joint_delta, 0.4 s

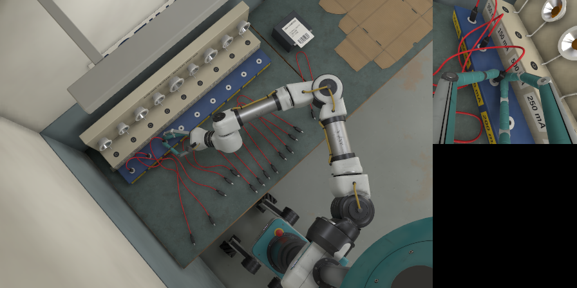R joints 100 46 -100 107 -137 35 -44, 722 -18 78, 72 46 -52, 61 -78 14, 4, tips 0 -18 198, 1 2 199, -5 2 200. Torso joints 229. Base. Camera 381 68 1525, 12 -13 -98, -76 -64 0

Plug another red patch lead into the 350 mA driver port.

R475497505493471496511547t500531488i461476474m544476471
